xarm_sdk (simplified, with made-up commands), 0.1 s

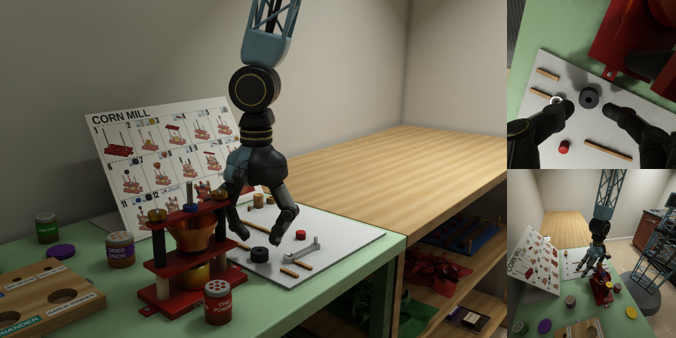R 628 -213 64, 0 0 -100, 100 1 0, 40, tips 0 -37 175, 30 123 158, 0 26 176, -30 124 157. Camera 320 546 431, 37 -89 -28, -92 -38 -1
arm.set_servo_cartesian([628.3, -213.0, 64.5, -179.8, -0.2, 90.3])
arm.set_gripper_position(221)
arm.move_thumb(0.0, -36.9, 175.2)
arm.move_index(30.3, 123.2, 158.0)
arm.move_middle(0.0, 26.0, 176.3)
arm.move_ring(-30.3, 124.3, 157.4)

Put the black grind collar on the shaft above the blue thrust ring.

arm.set_servo_cartesian([628.3, -212.0, 46.7, -179.9, -0.2, 90.4])
arm.set_gripper_position(265)
arm.move_thumb(0.0, -37.3, 175.7)
arm.move_index(30.3, 125.0, 156.8)
arm.move_middle(0.0, 34.4, 178.3)
arm.move_ring(-30.3, 125.2, 157.0)
